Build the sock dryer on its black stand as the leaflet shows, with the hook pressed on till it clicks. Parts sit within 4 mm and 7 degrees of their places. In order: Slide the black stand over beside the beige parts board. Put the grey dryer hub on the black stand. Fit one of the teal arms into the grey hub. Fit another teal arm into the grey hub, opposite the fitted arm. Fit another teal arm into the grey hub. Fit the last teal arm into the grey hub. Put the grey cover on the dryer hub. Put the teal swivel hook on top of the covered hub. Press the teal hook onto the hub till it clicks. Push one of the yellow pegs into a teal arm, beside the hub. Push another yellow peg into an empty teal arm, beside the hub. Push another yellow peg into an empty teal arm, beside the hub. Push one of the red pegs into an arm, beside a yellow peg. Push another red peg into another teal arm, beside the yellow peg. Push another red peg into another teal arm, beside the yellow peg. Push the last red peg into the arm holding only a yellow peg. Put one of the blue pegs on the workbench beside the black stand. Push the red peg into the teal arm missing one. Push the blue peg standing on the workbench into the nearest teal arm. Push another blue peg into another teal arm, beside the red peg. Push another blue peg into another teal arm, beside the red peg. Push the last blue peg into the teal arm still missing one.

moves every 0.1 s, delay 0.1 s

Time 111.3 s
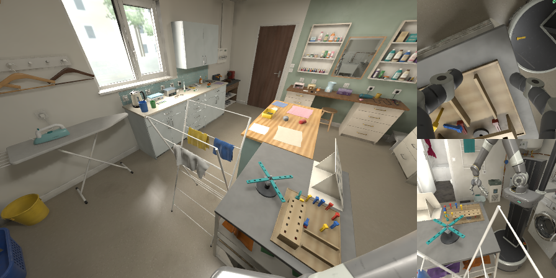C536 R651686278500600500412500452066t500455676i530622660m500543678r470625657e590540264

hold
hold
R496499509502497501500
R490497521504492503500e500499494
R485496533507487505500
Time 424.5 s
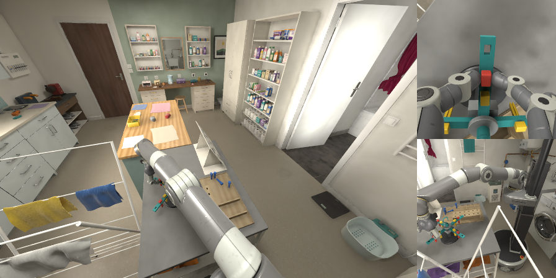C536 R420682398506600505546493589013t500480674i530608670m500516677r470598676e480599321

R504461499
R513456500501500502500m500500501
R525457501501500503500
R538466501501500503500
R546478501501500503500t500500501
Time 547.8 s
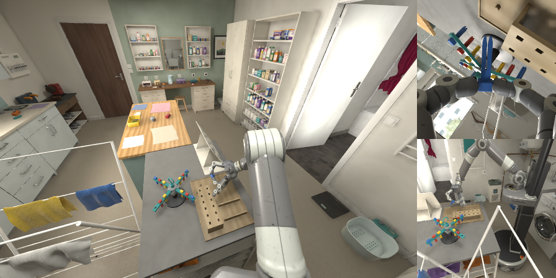C536 R504675393415552509523551417015t500478657i530601674m500517659r470605672e541563328

R489500489482512515500
R488501489482512515500
R489502490483512515500
R490502490483510515500
R490503490483509514500
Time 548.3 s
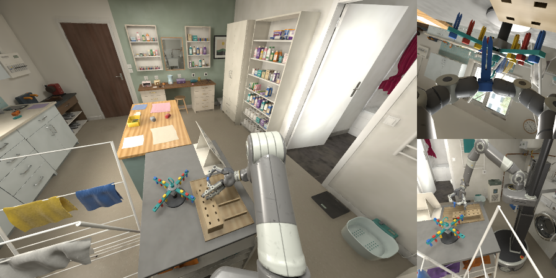C536 R497675387405528516488517402015t500478657i530601674m500517659r470605672e544568332

R491505492485508512500
R492508493488506511500
R495512495494504507500
R497517496
R499517498500500500500
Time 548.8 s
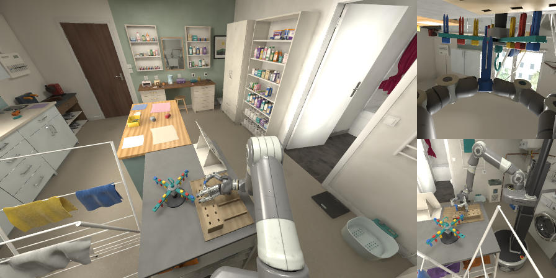C536 R494680384404519521479500402015t500478657i530601674m500517659r470605672e546576337

R500514500
R500508500
hold
hold
R500503500
R501507500501500501500
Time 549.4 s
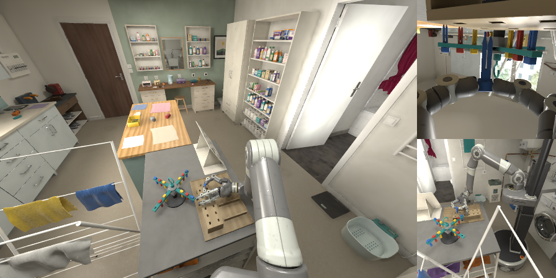C536 R494685384404519520479500402015t500478657i530601674m500517659r470605672e546579339

R501508500
R501506500500500501500
hold
hold
hold
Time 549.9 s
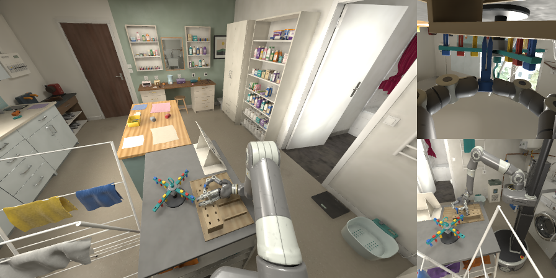C536 R494687384404517521479501402015t500478657i530601674m500517659r470605672e547582340

Rt500502499m500497499r500502499
Rt500499500m500499500r500501500
Rt500498500m500501500
Rt500497500m500503500
R499501500t500496500m500504500
Rt500495500i500507496m500507500r500506496e496501501
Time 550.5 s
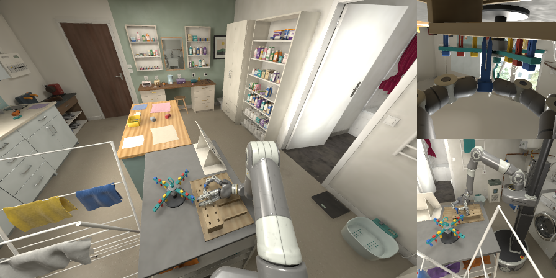C536 R494687384404517520479501402020t500476657i530601674m500519660r470604673e547582340

R500500500t500497500i500514491r500512491
Rt500499501i500514491r500510493
Ri500512491r500513490
Ri500510492r500512491
Ri500505496r500507494
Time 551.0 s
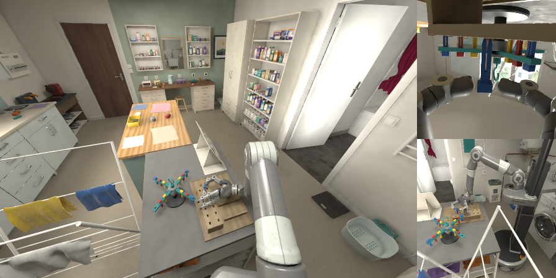C536 R494688384404517520479501402030t500472658i530617664m500525660r470616665e546582341

Ri500509492r500505495
Ri500505496r500505496
Ri500504496
hold
R500497499t500492500m500509500
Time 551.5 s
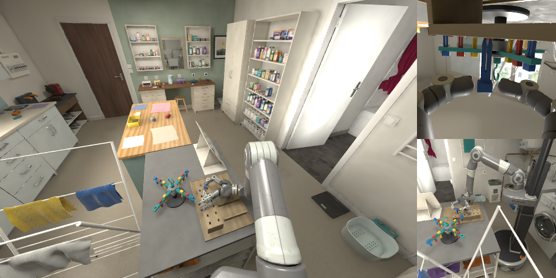C536 R494688384404517520479501402030t500472658i530623658m500525660r470624657e546582341

R500491499t500490502m500510502
R500486499t500491501
R500485498t500495501m500504501
R500487499
R500489499
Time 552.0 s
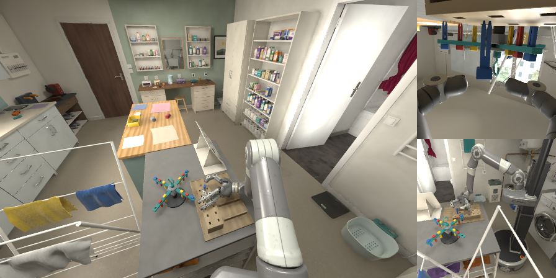C536 R494682383404517521479501402049t500463659i530625657m500535662r470625657e546577338

R500493499
R500497500
hold
hold
hold
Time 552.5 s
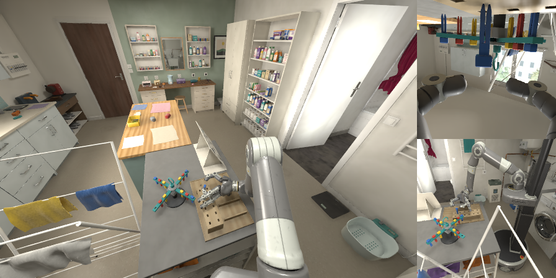C536 R494679383404517520479501402050t500462659i530625657m500535662r470625657e546575337

Rt500498502m500502502
Rt500488511m500514511
Rt500467518m500534517
Rt500457515m500544513
Rt500462507m500537505
Rt500476499m500522499
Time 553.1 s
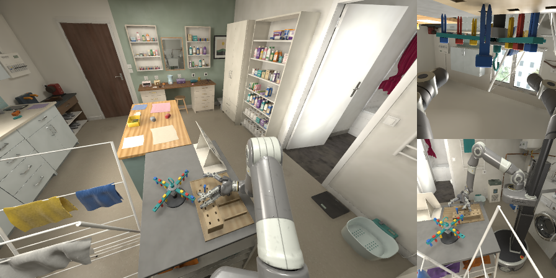C536 R494679383404517520479501402138t500420679i530625657m500582679r470625657e546575337

Rt500487497m500509499
Rt500494498
hold
R500499500500498498500t500507500m500490501
R500498501499494494500t500512500m500487500
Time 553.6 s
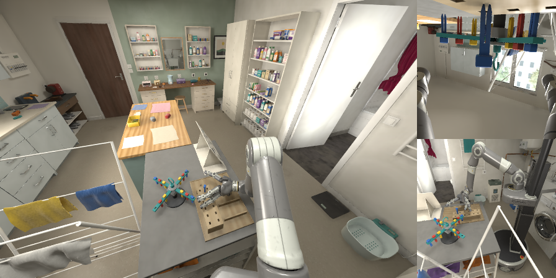C536 R494679383404518519480501402153t500410676i530625657m500588678r470625657e545575336

R500497501498491492500t500512500m500489500
R499497501498489490500t500509499m500490499
R500497502499488489500t500507499m500489499
R500496502499488490500t500506500m500489500
R500496501499489490500t500506500m500488500
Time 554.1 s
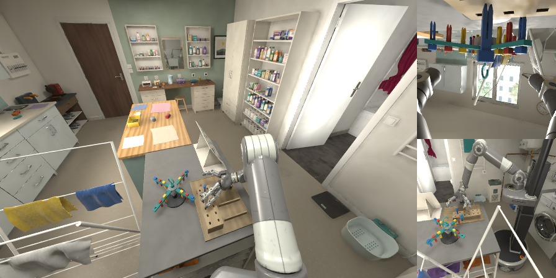C536 R494678384407536499501500400120t500425676i530625657m500568678r470625657e539571334

R499497501500489489500t500507500m500487500
R499497501501488489500t500508500m500488500
R499496502501488490500t500508500m500488500
R499497502501489490500t500509500m500488500
R499497501502489489500t500509500m500488500
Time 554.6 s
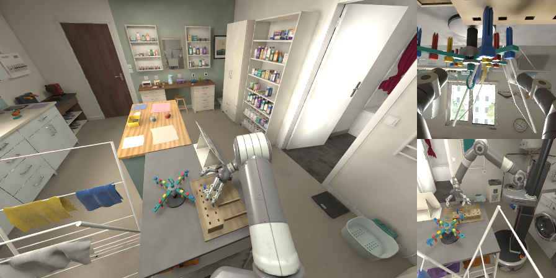C536 R494676384420556478525498403088t500437676i530625657m500548678r470625657e532568331

R499497501502489489500t500510500m500488500
R499496501503489490500t500510500m500488500
R499497501503488490500t500510500m500488500
R498497501503488490500t500509500m500488500
R498497501504489490500t500511500m500488500
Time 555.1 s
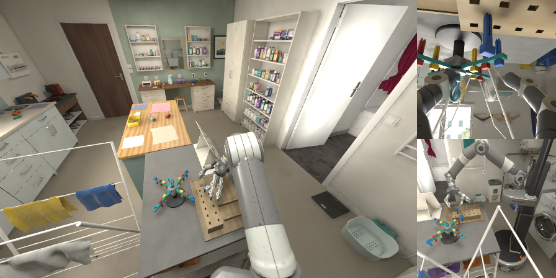C536 R494675384437570467544497410060t500449676i530625657m500531678r470625657e525567329

R499497501505489491500t500512500m500489500
R499497500505488491500t500512500m500495500
R499497500505488491500t500513500m500496500
R499498500505489491500t500513500
R500498500506489491500t500513499
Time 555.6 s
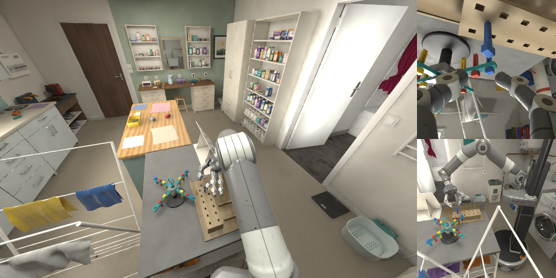C536 R494674384458583463562496421032t500466676i530625657m500521678r470625657e519565326

R500499501506489491500t500504499i500500501m500495499
R499500501507489492500t500512496i500495504m500481493r500497503
R499501500507488492500t500505500i500499500m500501500r500500499
R499501499507488492500m500506502r500501499
R499501499508489492500t500500501m500505502r500502499
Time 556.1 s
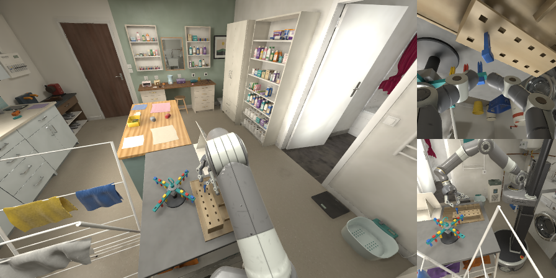C536 R494674385479592467577495436016t500477675i530619662m500516677r470624658e511563321

R500501499508489493500t500501501i500505496m500504501r500501499
R499501499508489494500
R499501499509489494500i500505496r500500499
R499501499509489494500i500504496r500504496
R500501499509489494500i500502498r500505496
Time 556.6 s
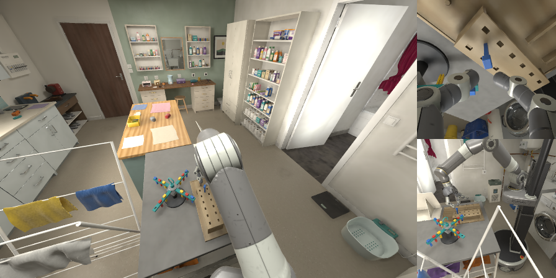C536 R494675385496598480588494453019t500478676i530623658m500520678r470620661e506558313

R500502499509489495500
R499502499509489495500
R500501499508491496500r500501499
R500501499507493497500
R500501499504495498500
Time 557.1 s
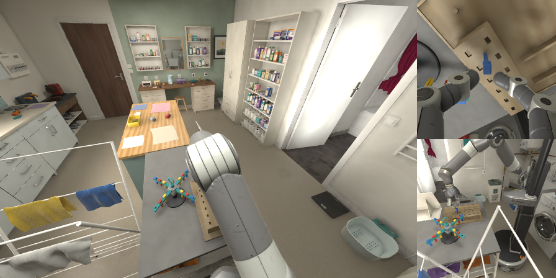C536 R495676385506600496595493470019t500478676i530625657m500520678r470625657e503554305

R500500499
hold
hold
R501509499501499500500
R502517499
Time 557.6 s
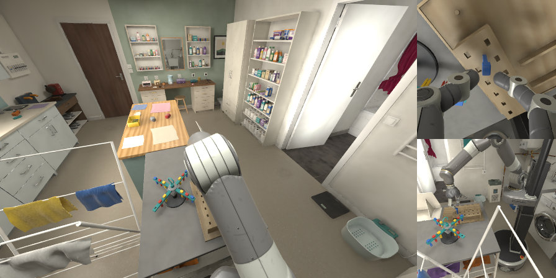C536 R495678384507600498596493472019t500478676i530625657m500520678r470625657e502554305

R501518500501499499500
R501514500
R500508499500500500500
hold
hold
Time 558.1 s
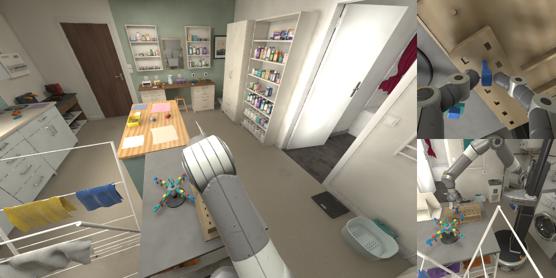C536 R495684384508600498596492473019t500478676i530625657m500520678r470625657e501556307

hold
Rt500505500m500496500
Rt500506500
Rm500495500
Rt500506500m500495500
Rt500506498i500499501m500491497r500499501
Rt500517492i500494505m500474487r500496504
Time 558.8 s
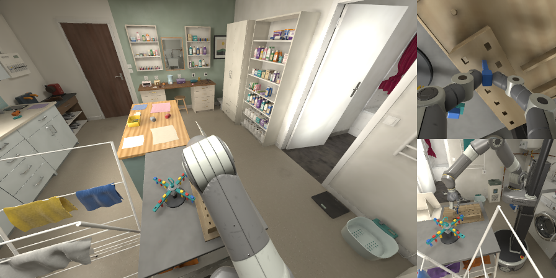C536 R495684384508600498596492473010t500483677i530625657m500517679r470625657e501556307

Rt500527485i500493506m500459475r500493506
Rt500529483i500492506m500456472r500491507
Rt500529484i500492506m500455472r500491507
R500498500i500492506r500494504
R500494500i500492505r500497502
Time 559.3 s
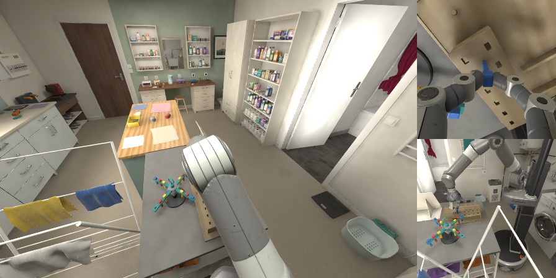C536 R495684384508600498596492473007t500485675i530613666m500515677r470609670e501556307

R499484500500501500500i500492505
R497475498i500492505
R487471493501502500500i500492505r500502498
R475472489501503500500i500492505
R463480483500504499500
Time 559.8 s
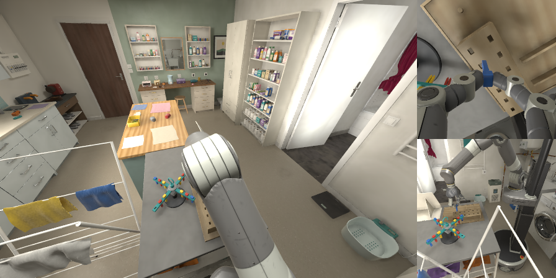C536 R489671382507600500595493470007t500485675i530601674m500515677r470603673e501550300

R456488480500504499500
R453492479500504500500
R452493478500504500500
R452493477500504500500
R452493478500504500500i500501499
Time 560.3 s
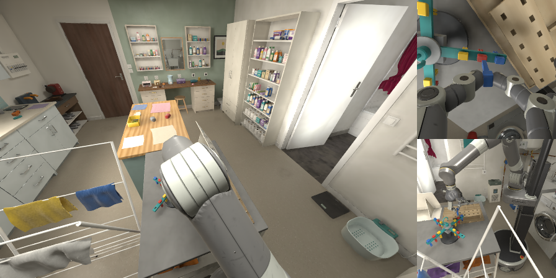C536 R463666370508600499592492462007t500485675i530598676m500515677r470602674e493550290

R452492478500504500500
R452492478500504500500
R453492478500504500500i500498500
R454494479501504500500
R460501482501503500500i500497501m500455471
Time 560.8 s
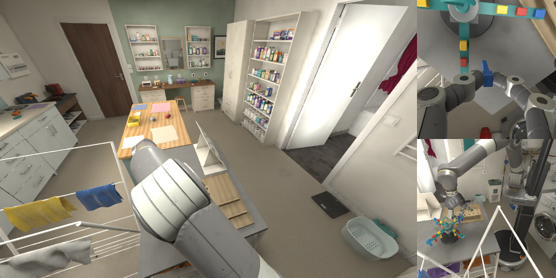C536 R434662357509600500588492454007t500485675i530596675m500515677r470602674e484555283

R469510485500502500500
R481518491
R491522496
R498519499
R500513500
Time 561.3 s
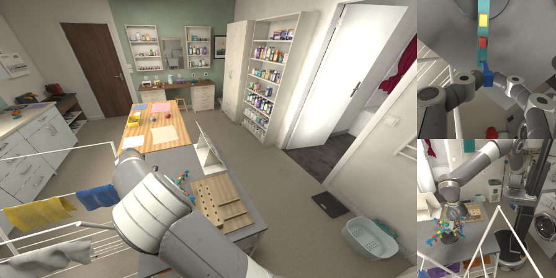C536 R427671353509600500588492453007t500485675i530595676m500515677r470602674e477561283

R501507500
hold
hold
R500499500500501500500
hold
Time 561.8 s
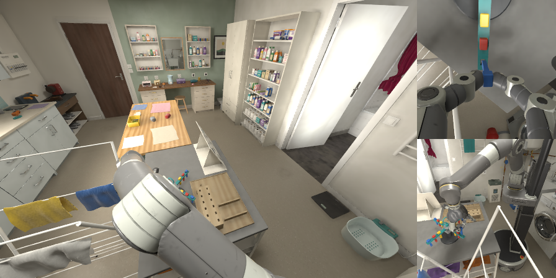C536 R427672353509600499587492452007t500485675i530595676m500515677r470602674e476561283

hold
R499502499
R498504498
R498504498
R500504499
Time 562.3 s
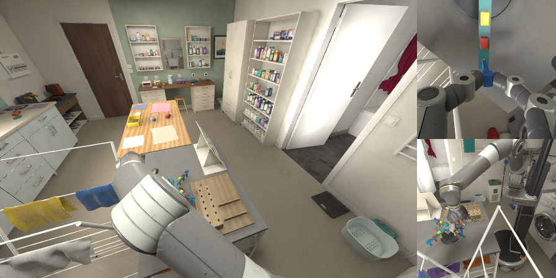C536 R426674352509600499587492452007t500485675i530595676m500515677r470602674e476562283

R501506500
R501507500
R500505500
hold
hold
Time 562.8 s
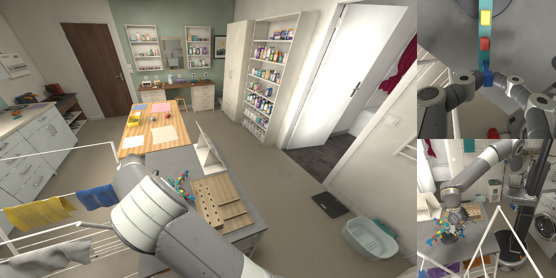C536 R426676352509600499587492452007t500485675i530595676m500515677r470602674e475563284

R500509501
R500520501
R500526502
R500525502
R501515501
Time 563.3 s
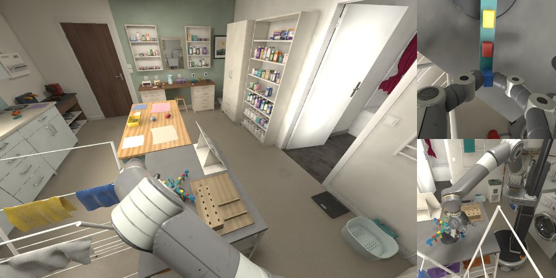C536 R426687353509600499587492452007t500485675i530595676m500515677r470602674e472568286

R501504500t500521490m500464480r500505497
Rt500507497m500487495r500502499
Rt500499500m500501500r500501500
Rt500498500m500502500r500499500
Rt500497500m500503500
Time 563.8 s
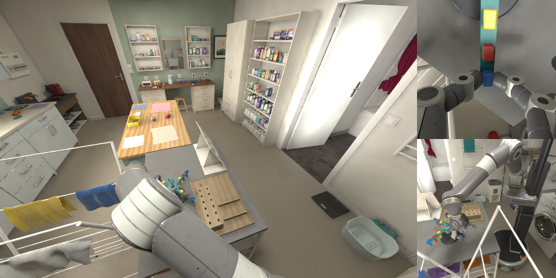C536 R426688353509600499587492452012t500483675i530595676m500518678r470602674e472568286

Rt500496500m500503500r500498502
Rt500494500i500514493m500504500r500510494
Ri500520489m500502500r500516489
Ri500520488r500518487
Ri500515489r500514489
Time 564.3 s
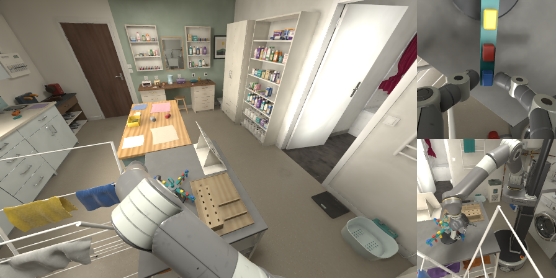C536 R426688353509600499587492452021t500477676i530613666m500521678r470615665e472568286

Ri500510492r500509493
Ri500507494r500505496
Rr500502498
hold
hold
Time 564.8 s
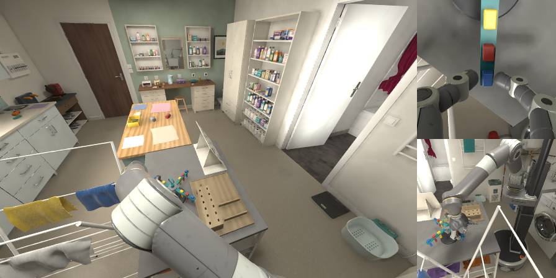C536 R426688353509600499587492452022t500477676i530624658m500521678r470624658e472568286

R500488500t500491500i500501499m500509500
R500474500t500483500m500517500
R502460501500505501500t500477500m500522500
R504452502500511501500
R508448507500513501500m500509500
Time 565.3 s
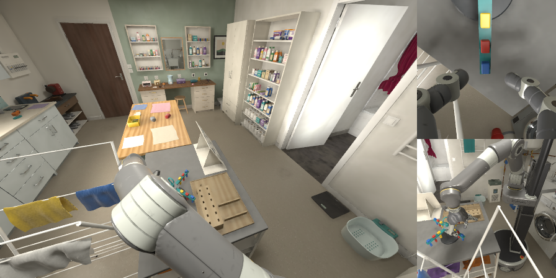C536 R427671354507600499583493445062t500457676i530624657m500542678r470624657e477561283

R514448513500514501500
R524453521500515501500
R532460527500515501500
R538471533500514501500
R542480537500514501500
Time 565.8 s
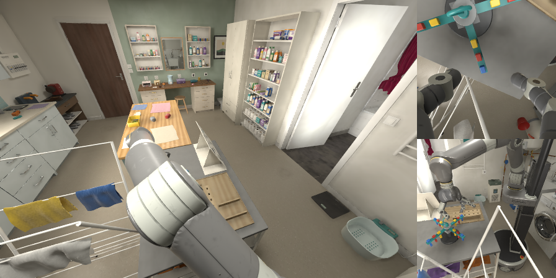C536 R441648366504600499565496424069t500453676i530625657m500545678r470624657e486553285

R544486538500515501500
R545488538501515501500
R545489538501514502500
R544489538501514502500
R541491535501513501500
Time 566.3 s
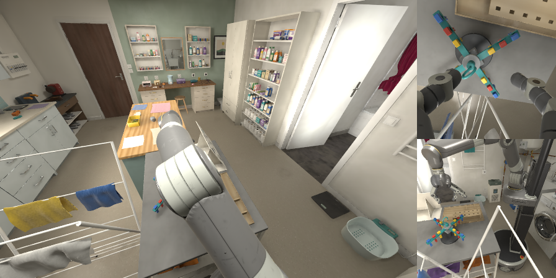C536 R468640389500600499539499408069t500452676i530625657m500545678r470624657e493553295

R535492530501511500500
R524494520501508500500
R515496512501505500500
R507498506
hold
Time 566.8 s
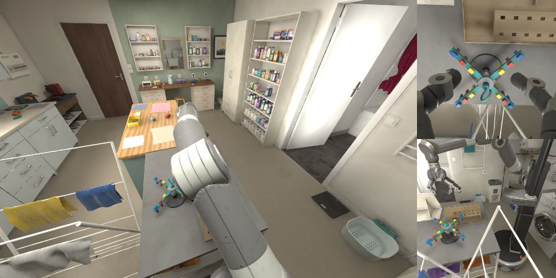C536 R478638398500600500528500404069t500452676i530625657m500545678r470624657e497555302

hold
hold
hold
hold
hold
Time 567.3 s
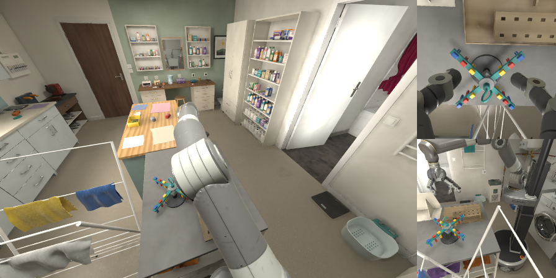C536 R477638398500600500529500404069t500452676i530625657m500545678r470624657e497555302

hold
hold
hold
hold
hold
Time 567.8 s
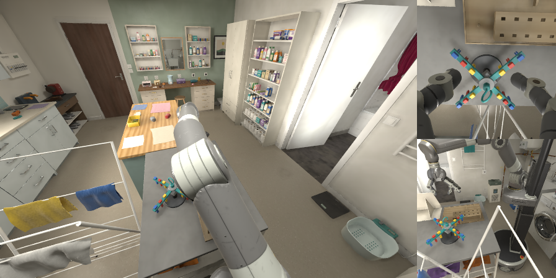C536 R477638398500600500529500404069t500452676i530625657m500545678r470624657e497555302

done
